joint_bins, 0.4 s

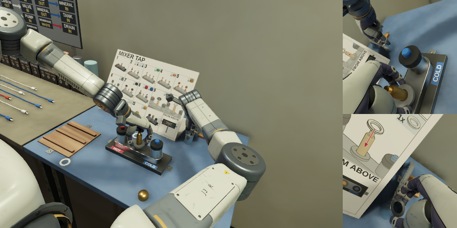R joints 82 24 -85 66 56 -72 56, 721 -148 47, -11 -1 -99, 98 -17 -10, 26, tips 14 26 124, 23 69 125, 5 66 125, -10 43 56, -22 42 51. L joints 115 22 -127 107 71 -32 59, 536 0 67, -1 0 -100, -76 65 1, 38, tips 15 -19 124, 24 -73 125, 6 -71 125, -11 -43 56, -22 -41 51. Torso joints 639. Base. Camera 38 -308 576, 79 31 -53, 43 -89 12

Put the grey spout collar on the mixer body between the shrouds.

128 128 128 127 128 128 128 29 128 128 128 128 128 128 128 128 128 128 128 128 128 128 128 124 128 128 127 122 128 131 61 127 128 128 128 128 128 129 127 128 128 128 128 128 128 128 128 128 128 128
